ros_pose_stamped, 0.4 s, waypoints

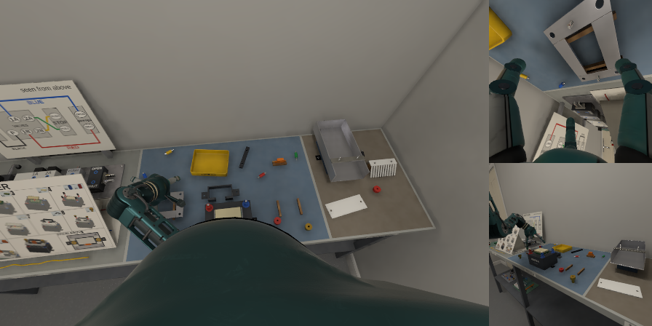R 469 246 954, 40 25 -88, -47 88 4, 148, tips 0 -84 153, 73 42 153, -73 42 152. Base. Camera 96 -10 1688, 51 -8 -86, -16 -99 0
pose: {position: {x: 0.4695, y: 0.2464, z: 0.9536}, orientation: {x: -0.229, y: 0.942, z: 0.078, w: 0.231}}
gripper: {position: 0.1478}
thumb: {thumb_x: 0.0000, thumb_y: -0.0843, thumb_z: 0.1527}
index: {index_x: 0.0730, index_y: 0.0421, index_z: 0.1526}
middle: {middle_x: -0.0732, middle_y: 0.0422, middle_z: 0.1522}
base: {forward: 0.0000, left: 0.0000, turn_left: 0.000}

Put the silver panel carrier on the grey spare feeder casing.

pose: {position: {x: 0.4689, y: 0.2458, z: 0.9149}, orientation: {x: -0.235, y: 0.972, z: 0.000, w: -0.001}}
thumb: {thumb_x: 0.0000, thumb_y: -0.0842, thumb_z: 0.1527}
index: {index_x: 0.0729, index_y: 0.0425, index_z: 0.1523}
middle: {middle_x: -0.0729, middle_y: 0.0426, middle_z: 0.1522}
base: {forward: -0.0002, left: 0.0000, turn_left: 0.000}
